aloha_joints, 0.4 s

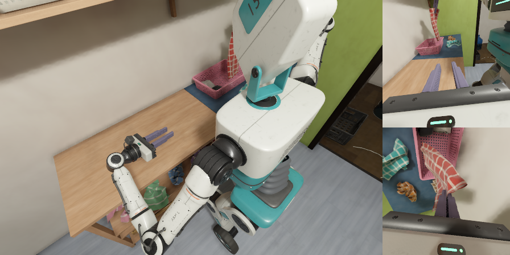R joints 146 62 -118 94 -97 96 -60, 512 -477 362, 45 -38 -81, 87 -2 50, 2. L joints -2 50 15 112 126 -82 -64, 371 208 173, 11 -96 -24, -99 -11 -1, 33. Torso joints 301. Base. Camera -118 419 773, 54 -38 -75, -66 -75 -9
[-0.037, 0.877, 0.256, 1.954, 2.196, -1.430, -1.124, 0.25, 2.554, 1.078, -2.062, 1.639, -1.698, 1.676, -1.051, 0.02, 0.301, 0.000, 0.000, 0.000]

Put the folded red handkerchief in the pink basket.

[-0.037, 0.877, 0.255, 1.953, 2.196, -1.430, -1.126, 0.25, 2.465, 1.058, -2.093, 1.609, -1.719, 1.584, -1.040, 0.00, 0.301, 0.000, 0.000, 0.000]
